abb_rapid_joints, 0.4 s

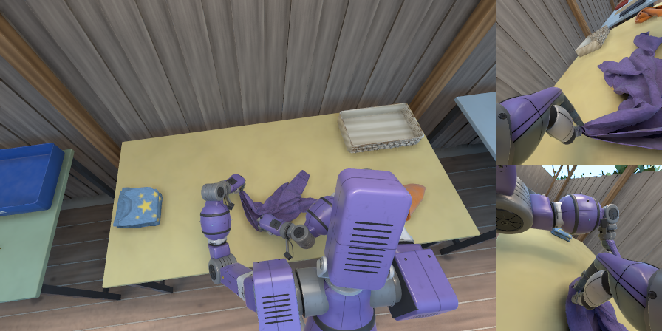R joints 113 5 -114 124 9 -67 95, 351 186 841, 22 26 -94, 60 72 34, 0, tips 14 38 125, 22 49 125, 4 49 125, -12 47 121. L joints 52 31 4 101 -121 89 146, 534 261 842, 6 -6 -100, -71 70 -9, 0, tips 9 -45 121, 17 -52 123, 7 -45 63, -10 -43 56. Torso joints 368. Base. Camera 37 216 1943, 49 0 -87, -11 -99 -6
T_ROB_R: MoveAbsJ [113.1,5.4,-114.0,124.1,9.0,-67.4,94.5], vmax, fine, tool0;
T_ROB_R: g_MoveTo 0.0;
T_ROB_R: Set_thumb [14.1,38.1,124.7];
T_ROB_R: Set_index [21.7,48.9,125.2];
T_ROB_R: Set_middle [3.9,49.2,124.9];
T_ROB_R: Set_ring [-12.3,47.0,121.2];
T_ROB_L: MoveAbsJ [52.3,30.6,3.8,100.8,-121.0,88.8,145.7], vmax, fine, tool0;
T_ROB_L: g_MoveTo 0.0;
T_ROB_L: Set_thumb [8.6,-45.4,121.2];
T_ROB_L: Set_index [16.8,-52.4,123.4];
T_ROB_L: Set_middle [6.8,-44.7,62.5];
T_ROB_L: Set_ring [-10.0,-43.2,55.6];
Set_torso [367.8];
Set_base [0.0,0.0,0.0];

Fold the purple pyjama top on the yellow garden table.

T_ROB_R: MoveAbsJ [111.7,3.6,-114.0,123.0,8.4,-68.5,94.6], vmax, fine, tool0;
T_ROB_R: Set_thumb [19.4,73.8,106.5];
T_ROB_R: Set_index [18.3,28.3,114.3];
T_ROB_R: Set_middle [5.0,39.6,119.5];
T_ROB_R: Set_ring [-12.3,47.3,121.2];
T_ROB_L: MoveAbsJ [57.0,30.1,0.1,90.6,-117.6,88.2,134.9], vmax, fine, tool0;
T_ROB_L: Set_thumb [18.6,-70.4,108.1];
T_ROB_L: Set_index [22.4,-27.5,109.4];
T_ROB_L: Set_middle [6.7,-44.7,63.0];
T_ROB_L: Set_ring [-10.0,-43.0,55.8];
Set_base [-0.2,0.1,0.0];
